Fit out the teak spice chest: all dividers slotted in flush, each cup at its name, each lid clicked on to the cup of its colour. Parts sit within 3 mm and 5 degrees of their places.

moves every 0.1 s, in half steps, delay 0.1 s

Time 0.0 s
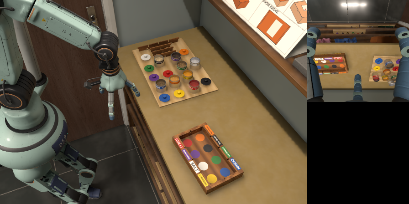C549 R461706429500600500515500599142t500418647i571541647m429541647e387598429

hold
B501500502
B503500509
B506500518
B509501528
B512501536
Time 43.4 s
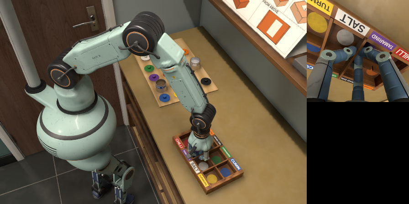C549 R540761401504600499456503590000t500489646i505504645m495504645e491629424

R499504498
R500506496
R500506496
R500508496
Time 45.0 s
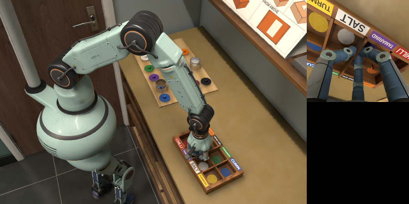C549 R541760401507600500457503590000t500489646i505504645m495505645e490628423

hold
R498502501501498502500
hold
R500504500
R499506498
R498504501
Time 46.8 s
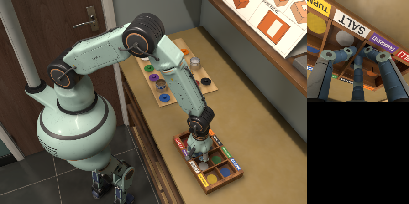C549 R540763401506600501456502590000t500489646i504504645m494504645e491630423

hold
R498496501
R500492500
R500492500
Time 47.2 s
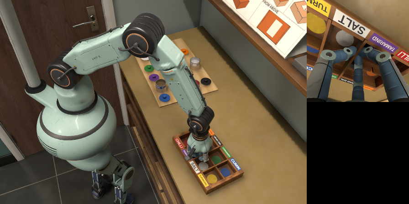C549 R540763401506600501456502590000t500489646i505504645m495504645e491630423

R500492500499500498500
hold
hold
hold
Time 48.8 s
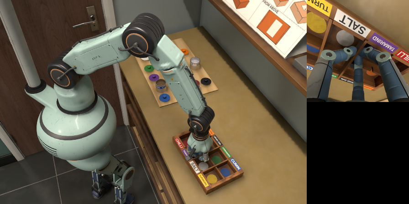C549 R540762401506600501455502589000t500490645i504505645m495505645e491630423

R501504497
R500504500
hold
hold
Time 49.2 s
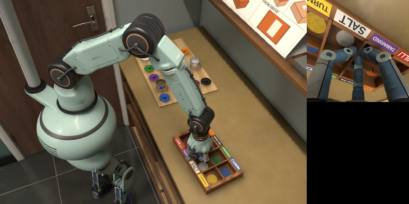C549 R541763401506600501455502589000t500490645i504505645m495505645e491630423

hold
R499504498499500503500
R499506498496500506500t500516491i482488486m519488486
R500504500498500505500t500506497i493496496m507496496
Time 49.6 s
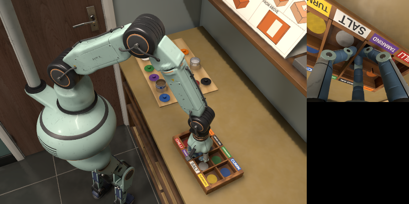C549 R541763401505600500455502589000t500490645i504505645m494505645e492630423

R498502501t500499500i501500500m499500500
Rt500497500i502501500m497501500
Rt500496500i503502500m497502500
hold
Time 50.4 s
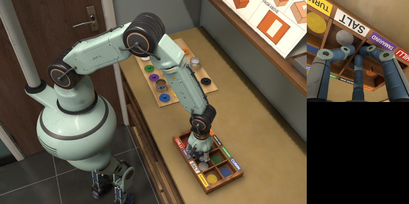C549 R540761401503600500455502589011t500485646i510508646m489508645e492630424

R485464561i505502501m495502501
R482480584501502502500t500498501
R478492599
R475498603500502500500t500499500
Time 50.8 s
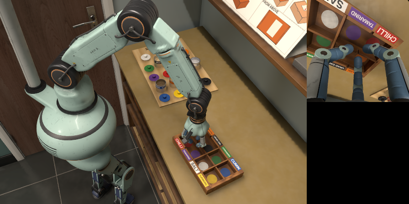C549 R537754416503600500456502590022t500481647i516510647m484510646e488622432

R475500603500502500500
R475500603501502502500
R476500604
R475500603501502502500
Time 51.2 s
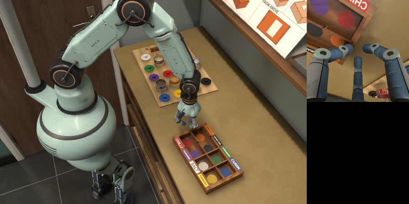C549 R531754439503600499457502590022t500480646i516510647m484510646e486618445

R475500603
R475500603503502501500
R476500604
R476500604500502500500
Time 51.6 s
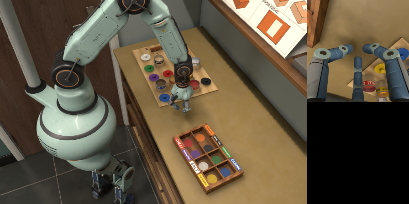C549 R525754462502600499459501591022t500480646i516510647m484510646e483616458

R476500604500502500500
R476498604503502501500
R475498603503502501500
R475500603501502502500
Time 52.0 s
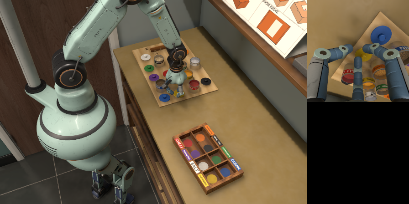C549 R520754485502600499460502592022t500480646i516510647m484510646e479615472

R475502603501502502500
R476500604
R477500602503502501500
R475500603
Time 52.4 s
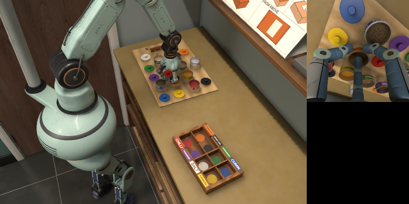C549 R514754508501600499461501592022t500480646i516510647m484510646e475617484

R476500604503502501500
R478500604
R477500602500502500500
R475500603500502500500
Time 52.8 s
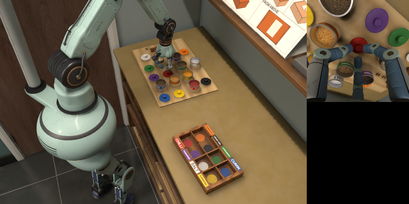C549 R509754530501600499463501593022t500480646i516510647m484510646e471621495

R473500603
R475500603503502501500
R476500604
R476500604501502502500
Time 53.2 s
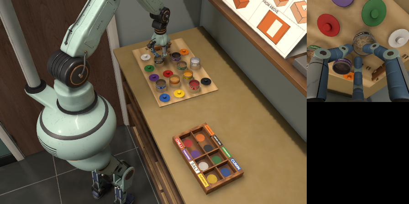C549 R503754554501600499464501593022t500480646i516510647m484510646e466627506

R475502603
R476506600502502499500
R477512593502504499500
R484524568
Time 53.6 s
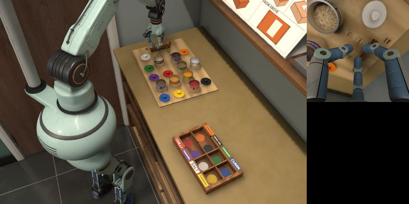C549 R498755576500600499466501594022t500480646i516510647m484510646e463637517

R491530539
R496522517
hold
hold
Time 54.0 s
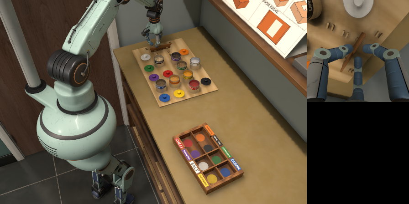C549 R496759584500600499467501594023t500480646i516510647m484510646e461645523

hold
R502512499
R502524499500498500500t500504500i496497500m504497500
R500526500
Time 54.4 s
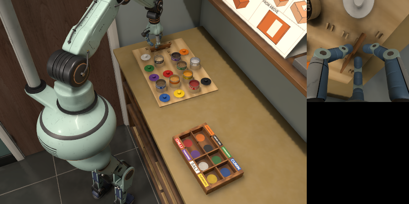C549 R496761583500600500466500594022t500481646i516510647m484510646e462646523

R500520500t500504500i496497500
R500512500t500504500i495497500m504498500
R500504500t500504500i495497500m504498500
Rt500504500i495497500m504498500
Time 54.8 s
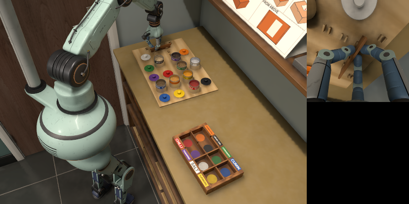C549 R496765583500600500466500594011t500486646i511506647m488507647e462649524

Rt500499500i499499499m504497500
Rt500499500i500500499m504497500
Rm505497500
Rt500504498i495497498m505497497
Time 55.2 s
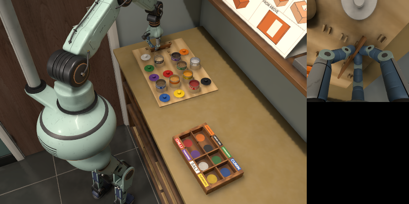C549 R496765583500600500466500594007t500486647i509506646m492505647e462649524

Rt500513494i485491491m514491490
Rt500520489i476486483m522486481
Rt500522487i475485480m524485479
R500496500m524485479
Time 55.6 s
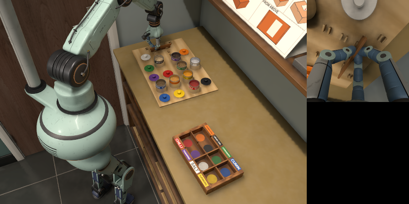C549 R496765583500600500466500594001t500488646i506504645m495504646e462649524

R500476500
R499454498
R500440491
R504438479
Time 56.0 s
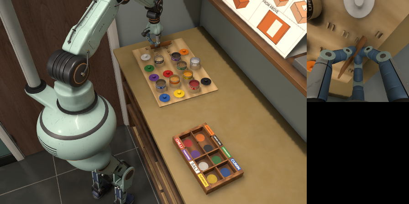C549 R496758583500600500466500594000t500488646i505504645m495504646e462645523

R513452449
R520474417498498501500
R524490400
R524498396498498501500
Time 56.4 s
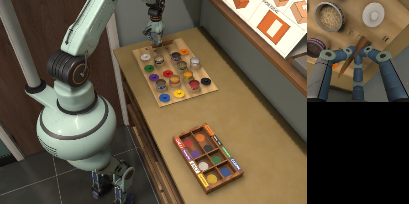C549 R499749570500600500465500594000t500488646i505504645m495504646e462633515

R523500394497498499500
R522500396497498499500
R523500394
R524500396498498501500
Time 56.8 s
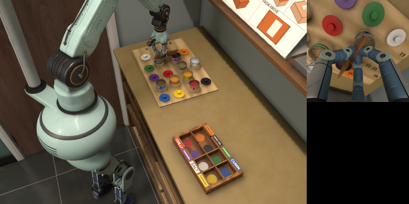C549 R504749546501600499464501593000t500488646i505504645m495504646e465624504

R523500394497498499500
R524500396496498500500
R524498396
R522500396497498499500
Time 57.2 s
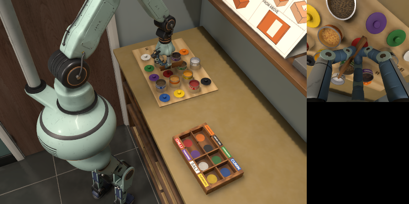C549 R510749523501600498462502593000t500488646i505504645m495504646e469618493

R523500394
R523500394497498499500
R524500396497498499500
R524500396497498499500
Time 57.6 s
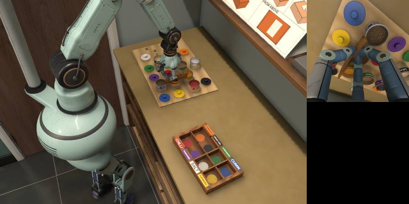C549 R515749500501600497461503592000t500488646i505504645m495504646e472614482

R524500396497498499500
R523500394
R524500396497498499500
R524500396
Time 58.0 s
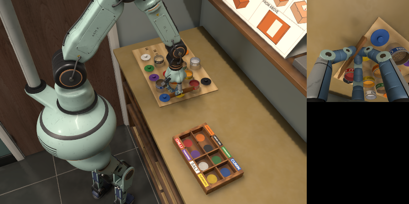C549 R520750476502600497460504591000t500488646i505504645m495504646e476612470

R523500394497498499500
R522500395
R523500394496498500500
R524500396496496500500
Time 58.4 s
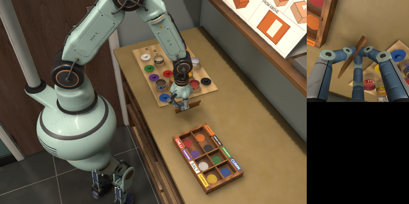C549 R525750453502600496458505591000t500488646i505504645m495504646e480612458

R524500396
R523500398
R523502398497498499500
R521504403
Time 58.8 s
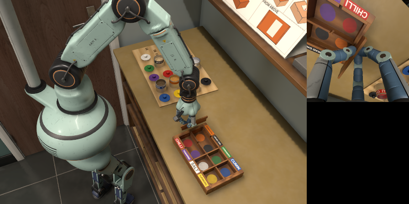C549 R531750430502600495457506590000t500488646i505504645m495504646e482614445

R517512425
R510520452
R506520478
R502512495
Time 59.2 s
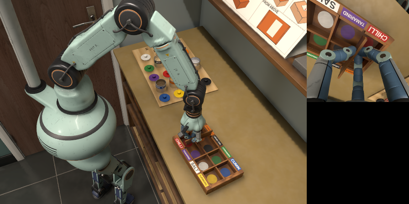C549 R534753415502600494456506590000t500488646i505504645m495504646e485619436

R500508500
R499506503
hold
R500500500
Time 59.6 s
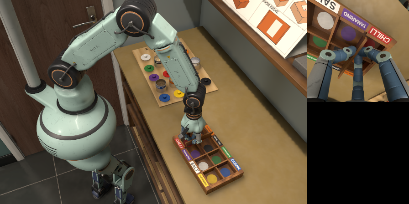C549 R534754415503600494456507590000t500488646i505504645m495504646e487620435

hold
R500500500
R500502500500498500500
R498506501504498498500
R500508500507498497500
R500508500507498497500
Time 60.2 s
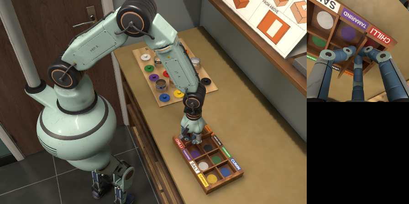C549 R534755416503600495455506589000t500488646i505504645m495504646e487620435

R500506500504500498500
R500506500
R500506500
R497504499
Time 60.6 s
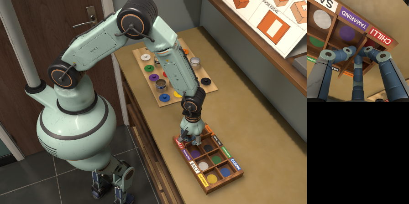C549 R534757416504600498455504589000t500488646i505504645m495504646e487621433

R495504498
R497504499
R501506502
R503508501
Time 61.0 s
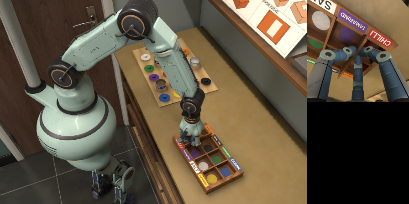C549 R533757415505600498455504589000t500488646i505504645m495504646e488622433

R503510501
R503508501
R503504501
R500504500
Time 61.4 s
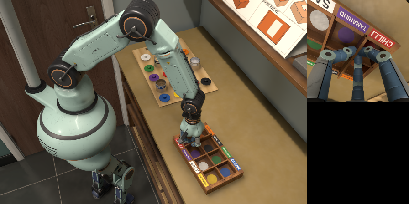C549 R534759416504600498455504589000t500488646i505504645m495504646e489623433

R500504500
R499504498
R497502497
R497504499
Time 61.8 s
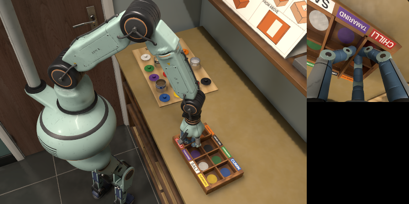C549 R534760415504600498455504589000t500488646i505504645m495504646e489623433

R501504502
R501504502
R500504500
R498504501
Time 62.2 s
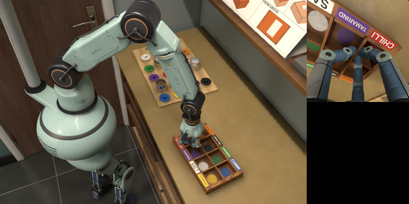C549 R534761416504600498455504589000t500488646i505504645m495504646e490624432

hold
R499502503
R500504500
R501504497
